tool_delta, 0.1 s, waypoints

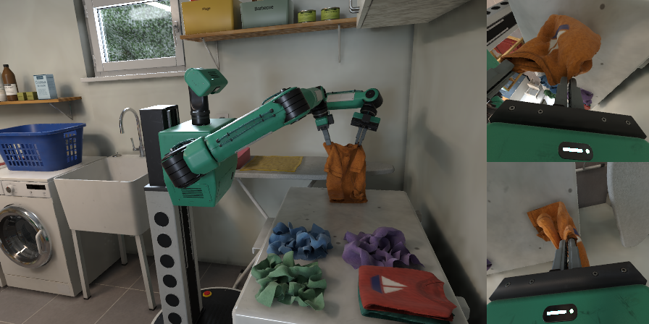R 349 316 1414, 27 96 3, 26 -10 96, 3. L 472 319 1390, -41 82 -40, 89 26 -37, 4. Base. Camera 551, -2 26 97, 100 6 0

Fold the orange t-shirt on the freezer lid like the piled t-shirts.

R507539523483502500497 L537503500508497501501 B500500500
